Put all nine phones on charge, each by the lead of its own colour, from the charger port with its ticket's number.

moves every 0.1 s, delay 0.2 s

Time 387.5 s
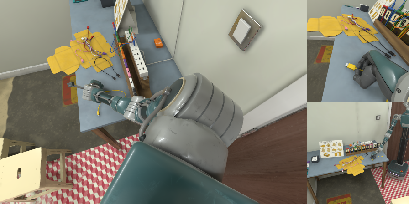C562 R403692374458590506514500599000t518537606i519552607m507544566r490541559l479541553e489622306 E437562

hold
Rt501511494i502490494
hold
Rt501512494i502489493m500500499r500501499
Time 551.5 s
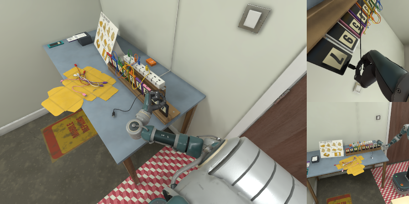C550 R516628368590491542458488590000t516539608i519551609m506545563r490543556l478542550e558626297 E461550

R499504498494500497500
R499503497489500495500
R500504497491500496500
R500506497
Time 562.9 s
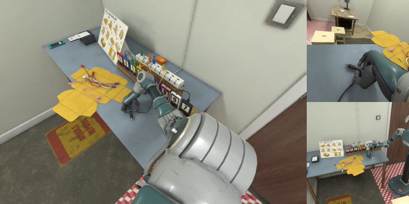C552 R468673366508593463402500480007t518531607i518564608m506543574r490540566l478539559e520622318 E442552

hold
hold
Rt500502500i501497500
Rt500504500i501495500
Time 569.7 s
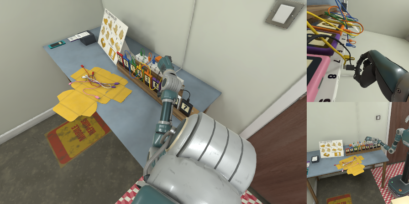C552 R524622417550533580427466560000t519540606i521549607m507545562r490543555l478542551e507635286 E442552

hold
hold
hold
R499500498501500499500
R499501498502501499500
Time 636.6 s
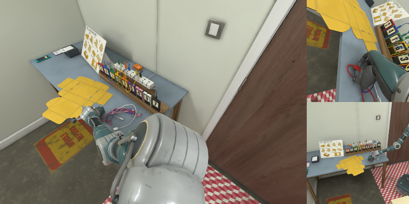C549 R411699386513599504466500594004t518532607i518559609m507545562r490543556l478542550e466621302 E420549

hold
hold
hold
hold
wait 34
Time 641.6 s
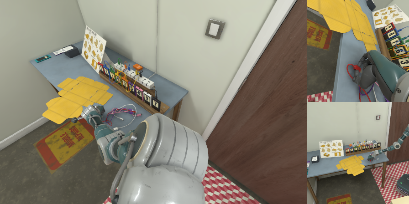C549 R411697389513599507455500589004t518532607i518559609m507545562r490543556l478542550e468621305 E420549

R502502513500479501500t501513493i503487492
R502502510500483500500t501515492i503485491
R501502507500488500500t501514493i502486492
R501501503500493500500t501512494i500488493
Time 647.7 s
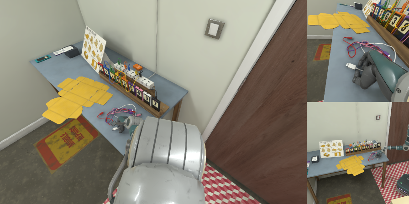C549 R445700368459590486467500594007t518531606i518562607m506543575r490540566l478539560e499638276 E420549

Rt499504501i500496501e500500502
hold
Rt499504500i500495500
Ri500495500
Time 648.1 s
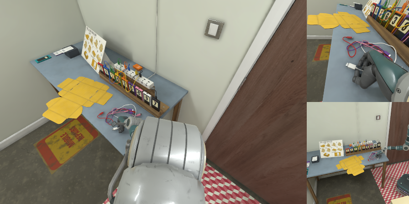C549 R444700369459590486467500595003t518534606i518560608m506543575r490540566l478539560e499638277 E420549

hold
Rt499502501i500496501
Rt499502501i500496501
Rt499502501i500496501
Rt499503500i500499500
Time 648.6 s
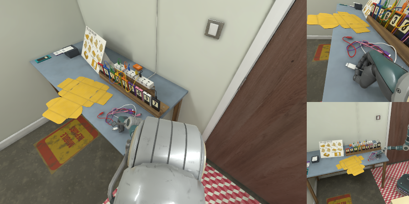C549 R444700369459590486467500595000t518537606i519554607m506543574r490540566l478539560e499638277 E420549

Rt499501499i500498499m500500499
Rt500503498i501496498m500500498r500500498l501500498
Rm500500497r500500497l501500497
Rm500500497
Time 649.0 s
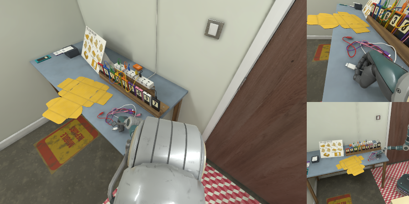C549 R444700369459590486467500595000t518537606i519553607m506543574r490540566l478539560e499638277 E420549

Rt499504498i500496498m500500497r500500497l500500498
hold
Rt500505498i501495498m500500497r500500497l500500498
R501501497t500506498i501494498m500500497l500501498
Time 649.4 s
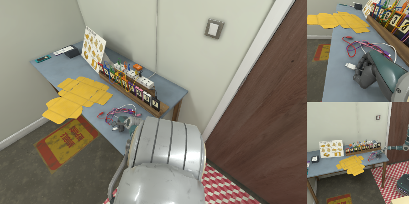C549 R444700369459590486467500595000t519537605i519552607m507544570r490540562l479539556e499638277 E420549

R501491497t500507497i501494497r499501498
R501477498i501493496e507500497
R501459500t500508496i502492495e512501499
R502448500t500509496i502491495m500501499r500501499l500501499e509501500
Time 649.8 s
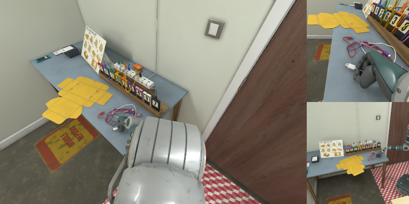C549 R445698368459590486467500595000t518537606i519552608m507544567r490541560l479540554e499638276 E420549

R503440502i502492495m500501498r500501498l500501498
R504436504t501510495i502490494m500500497r500501498
R506434508500498500500t501511494i502489493m500500498r500501498l500501498
R509434512500496500500t501512493
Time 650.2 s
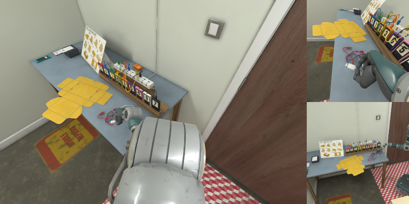C549 R446673370459590486468500595000t518538606i519552608m507544565r490542558l478541553e502639276 E420549

R514437519500495499500t501513493i502488492
R519442526500494498500i502487491l501499500e506491550
R526457537501492497500t501514492e510486555
R532473545502491496500t501511494i502489493m500501499r500500499
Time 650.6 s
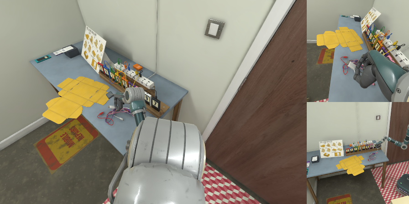C549 R451647377462591484462500592000t518538606i519552608m507544564r490543557l478542552e504637291 E420549

R536486550503490493500t501508496i502491495l500501499
R538492552505490491500t501510494i502490493
R537495551508489487500t502512493i503488492
R534496548511489484500t502514492i503487491
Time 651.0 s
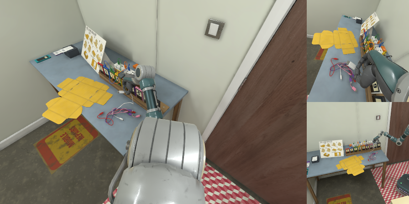C549 R465640398473595483449501586000t518538607i519552609m507545563r490542556l478542551e512628313 E420549

R531496544515490480500t502515490i503486489r500501500
R529497540518490477500t502517489i504484488
R525497535521491475500t503518488i504483487
R522498530524492473500
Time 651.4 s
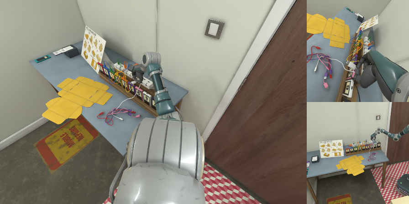C549 R479638418501600500436501577000t518538607i519552609m507545563r490543556l478542551e520617327 E420549

R518500524527493472500
R514501519528494472500
R511504514527495473500
R509507511526496475500
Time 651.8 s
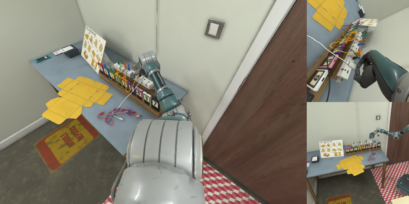C549 R488638431536586537429500570000t518538607i519552609m507545563r490543556l478542551e527615327 E420549

R508511508523496478500
R506514507520497482500t502516490i503485489m500500499
R505516505514498488500t502518488i504483487
R504517504509499493500t502516490i503485489
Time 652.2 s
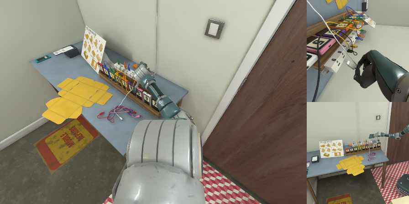C549 R492641437556553563425500566000t518538607i519552609m507545563r490543556l478542551e528620321 E420549

R503510502t501512493i502488492r500500499
R502504500501500499500t501509495i502491494
hold
hold
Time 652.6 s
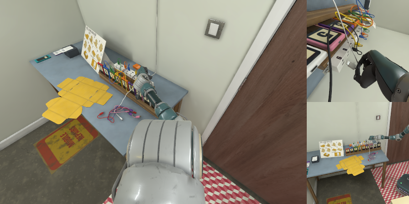C549 R493645438559545568424500566000t518538607i519552609m507545562r490543556l478542551e526622319 E420549

R501499499506499495500
R500499500511498489500
R499501500514497486500
R499501500514497486500
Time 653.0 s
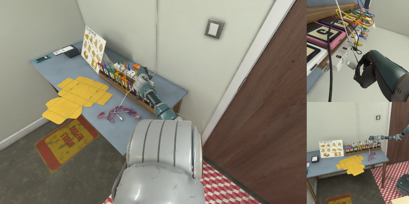C549 R493645439561535571424501565000t518538607i519552609m507545562r490543555l478542551e525623317 E420549

R500504499512497488500
R501504500509498491500
R501503499505499495500
hold
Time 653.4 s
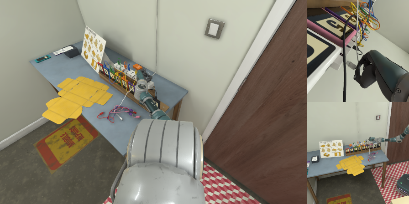C549 R493645440562512578422503562000t518538607i519552609m507545562r490543555l478542551e520627314 E420549

hold
hold
R500500499500501500500
R500503500500502501500
R500504500
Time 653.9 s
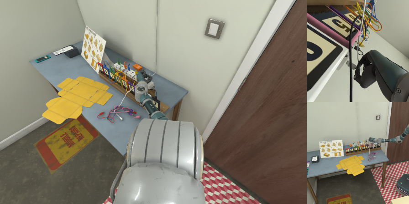C549 R493646440562510578421503562000t518538607i519552609m507545562r490543555l478542551e519627313 E420549

R501504499
R499503497497500503500
R498503495493500506500
R498502495t501511494i502490493
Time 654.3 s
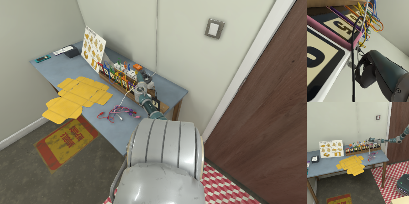C549 R493648440563511577423502563000t517538607i519552609m507545562r490543555l478542551e518627314 E420549

Rt502512493i503488492
R500502498499500500500t503514492i503487491
Rt503516490i503485489
Rt503517489i504484488
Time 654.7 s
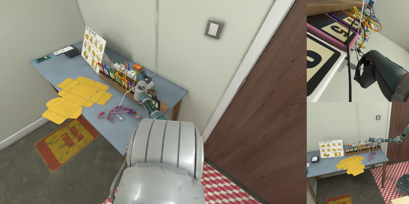C549 R492648439562518576422502563000t517538607i519552609m507545562r490543555l478542551e519627314 E420549

Rt503518488i504483487
R500502497501500501500
R500502496501500502500
R500505497
R501507498500500501500
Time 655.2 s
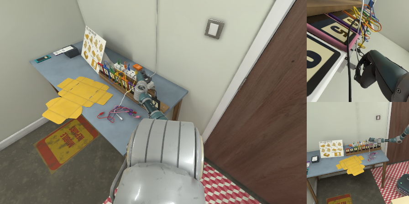C549 R492648439562518576422501563000t517538607i519552609m507545562r490543555l478542551e519627313 E420549

R501510498
R500511497
hold
hold
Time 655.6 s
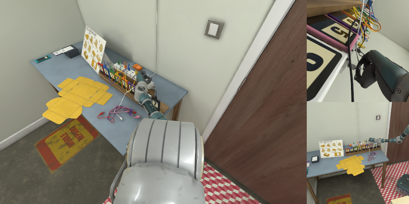C549 R492650440562518577422499563000t516538607i519552609m507545562r490543555l478542551e517628314 E420549

R501506498
hold
hold
R501504499
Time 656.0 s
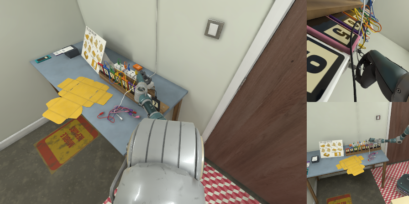C549 R492650440562518577422499563000t516538607i519552609m507545562r490543555l478542551e517628314 E420549

R500502499i504483487m500500501r499500500
R500500499t504512492i503489491m500500502r500499502l500499501
R500499499t502502497i500501496m500498507r500498506l501498505
Rt502494500i499510499m500499507r500499506l501498506
Rt502492501i499512500r500498508l501498507
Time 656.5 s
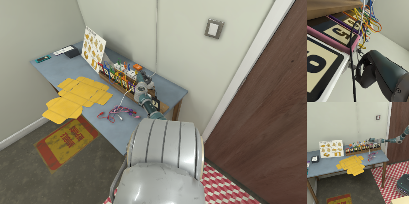C549 R492650439562519576422500563000t516538607i519552609m507545564r490542557l478541551e518627314 E420549

Rt501492501r500499505
R500498498t500497500i499506500m499500502r500499503l500500502
Ri500501500m499499504r500500501l500500501
Ri500499500
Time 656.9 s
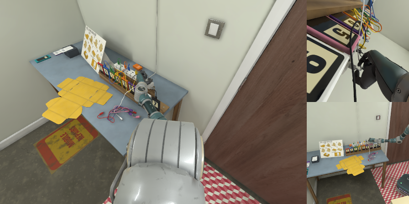C549 R492650439562519576422500563008t518531606i518564608m507544570r490540565l479539559e518627313 E420549

Rm500500502 B500500501
B501499508
B501496521
Rm500500501 B502494537
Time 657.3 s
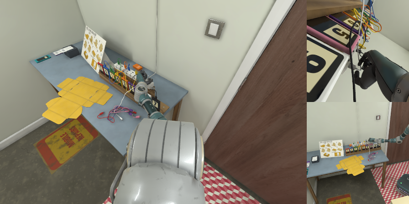C549 R492650439562519576422500563007t518531606i518564608m506543574r490540566l479539560e518627313 E420549

B503491551
B505490562
B505488570
B505488574
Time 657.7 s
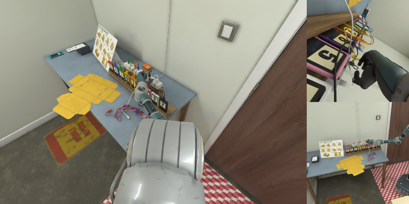C549 R492650439562519576422500563007t518531606i518564608m506543574r490540566l479539560e518627313 E420549

B505488575
B505489572
B505489566
B504491556
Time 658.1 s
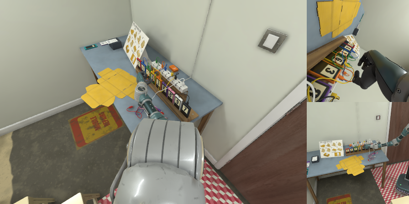C549 R492650439562519576422500563007t518531606i518564608m506543574r490540566l479539560e516627313 E420549

B503493543
B502495529
B501498514
hold
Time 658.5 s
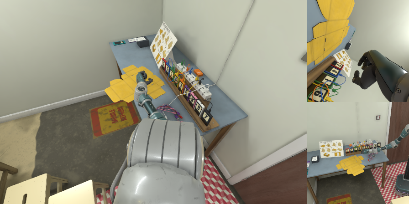C549 R493650439562519576422500563007t518531606i518564608m506543574r490540566l479539560e518627313 E420549

hold
hold
hold
hold
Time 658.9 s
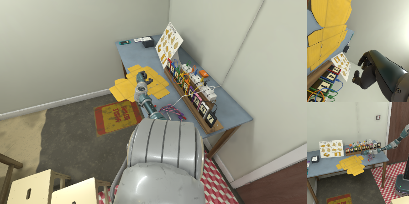C549 R493650439562519576422500563007t518531606i518564608m506543574r490540566l479539560e518628313 E420549

hold
hold
R494491490499501501500
R489486483497503503500
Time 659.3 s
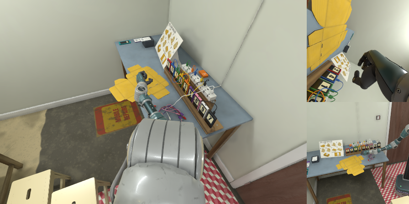C549 R492650439562519576422500563007t518531606i518564608m506543574r490540566l479539560e518627313 E420549

R490492480491509509500
R495505481486515515500t500497500i500503500
R499522480483518518500t499494501i499505500
R504536477484519519500t499495500
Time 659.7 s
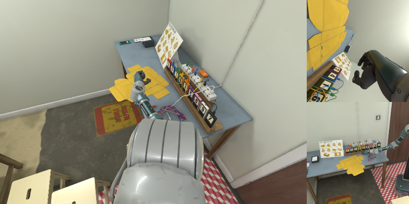C549 R489647434565527571426499567007t518531606i518564608m506543574r490540566l479539560e517629311 E420549

R507543474486518520500
R508544473488517520500
R508541475489517520500
R508538479490517521500
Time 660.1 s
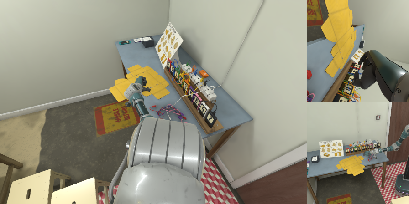C549 R491664422567562541448499586015t517526606i517568608m506543574r490540566l479539560e506632306 E420549

R508536484492514519500
R508534489495511515500
R507530493497507509500
R505525496499504504500
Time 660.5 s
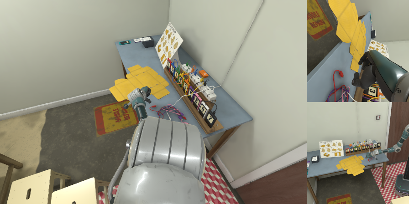C549 R493679414555582519466500594015t517525606i517569608m506543574r490540566l479539560e502633304 E420549

R503514498
hold
hold
R500499499500500501500
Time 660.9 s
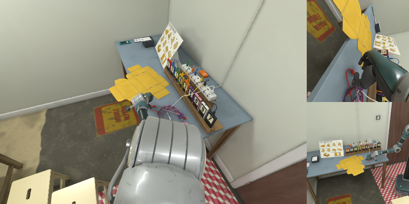C549 R495690412549586513473500596015t517525606i517569608m506543574r490540566l479539560e501632304 E420549

hold
hold
R509502501
R518507503500501499500
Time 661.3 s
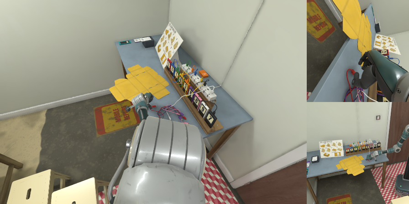C549 R495690412548587513473500596015t517525606i517569608m506543574r490540566l479539560e501632304 E420549

R522512503
R520514503
R512514501
R504512499
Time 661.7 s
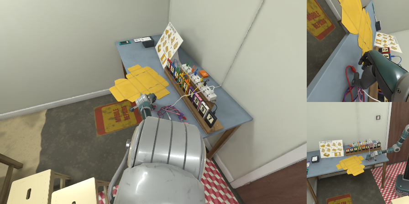C549 R502695414549586512474501597015t517525606i517569608m506543574r490540566l479539560e505632306 E420549

R500507499
R500502499
hold
Rt500503500i500497500
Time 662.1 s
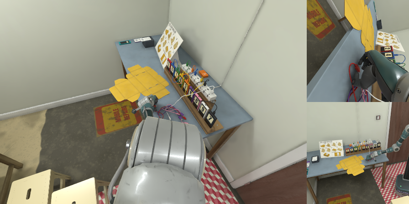C549 R504698414549586513474501597015t517525606i517569608m506543574r490540566l479539560e505631307 E420549

Rt501505500i501495500
Ri501495500
Ri501495500
Ri500495500
Rt500501500i500495500
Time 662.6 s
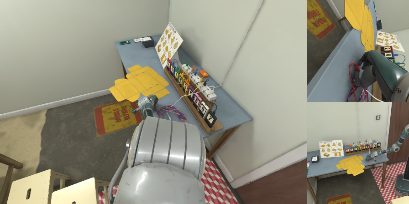C549 R503698414549586513474500597009t518530606i518564608m506543574r490540566l479539560e505631307 E420549

Rt500502500i501495500
Rt500501500i500499500
Rt500503499i500497498m500500499r500500499l500500499
Rt501506497i501494496m500500497r500500497l501500497
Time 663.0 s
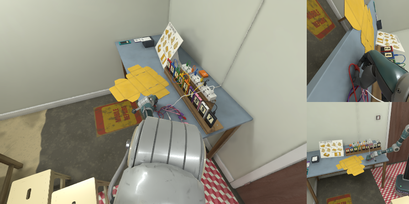C549 R503698414549586513474500597006t518531607i518559609m506543574r490540566l479539560e505631307 E420549

Rt501508496i502492495
Rm500500497r500500497l501501497
Rt500508496i501491496m500500497r500500497l501500497
Rm500500497r500500497l500500498
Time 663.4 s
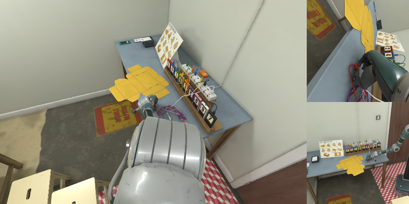C549 R503698414549586513474500597004t518532607i519559607m506543572r490540563l479539557e505631307 E420549

Rt500506497i501493498m500500497r500500497l500500498
Rt500503498i501495498m500500497r500501497l500500498
Rm500500497l500501498
R500497499501501499500t500504497m500500497
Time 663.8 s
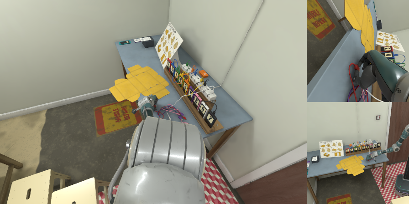C549 R503698414549586513474500597004t518532607i518559608m506543568r490540560l479539554e505631307 E420549

R499489498502501497500t500505497i501494497m500501498r499501499l500501499
R497479497504501494500m500501498r499501499l500501499
R496469496505502491500t499505497r500501499
R495461495505502488500m500501499r500501499l500501499
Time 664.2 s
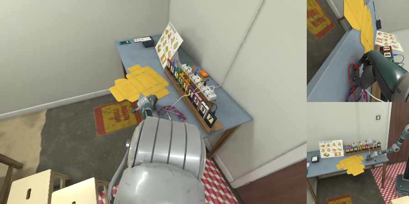C549 R503696414551585514475499597004t518532607i518559608m506544564r490541558l479541552e504632305 E420549

R493450493506502487500t499506496i501493496r500501499
R491444490505502487500t500508496i502491496r500501499
R491441488504503488500t500509495i502490495
R491440486503504489500t500510494i502489494
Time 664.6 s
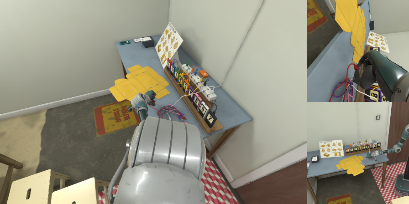C549 R501678412565574519477495597005t518532607i518559608m506545563r490542556l478542551e501634300 E420549

R490440484502504490500t501511493i502488493
R489440483502503491500
R489440483501503492500
R488440483501503493500
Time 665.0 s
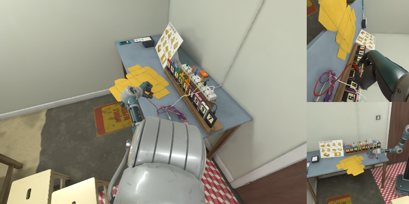C549 R497652406576562518481494598005t518532607i518559608m506545563r490543556l478542551e497634297 E420549

R486440483501503494500
R484440483501502494500
R482441483500502494500
R481442483500502494500
